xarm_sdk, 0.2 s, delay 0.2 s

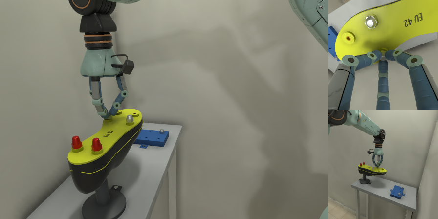R 530 -157 185, 0 -1 -100, 90 44 0, 8, tips 0 -12 147, 11 6 147, -10 6 146. Base. Camera 349 329 368, 8 -94 -34, -100 -7 -3
arm.set_servo_cartesian([530.0, -157.4, 185.2, -180.0, 0.3, 115.9])
arm.set_gripper_position(48)
arm.move_thumb(0.0, -12.2, 146.7)
arm.move_index(10.6, 6.0, 146.6)
arm.move_middle(-10.1, 5.9, 146.1)
base.move(0.0, 0.0, 0.0)

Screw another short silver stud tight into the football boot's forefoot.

arm.set_servo_cartesian([529.6, -157.3, 184.2, -180.1, 0.3, 60.6])
arm.set_gripper_position(0)
arm.move_thumb(0.0, -6.3, 144.1)
arm.move_index(3.0, 1.3, 142.4)
arm.move_middle(-4.9, 1.4, 143.2)
